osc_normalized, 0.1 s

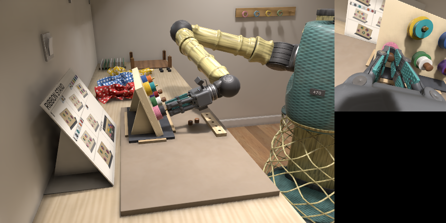R 762 -368 902, 73 -61 -30, -64 -77 0, 15. Base. Camera 1474 235 1262, -70 -61 -37, -65 76 -2

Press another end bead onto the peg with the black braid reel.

[0.000, 0.000, 0.000, 0.000, 0.000, 0.000, 1.00, 0.000, 0.000, 0.000]
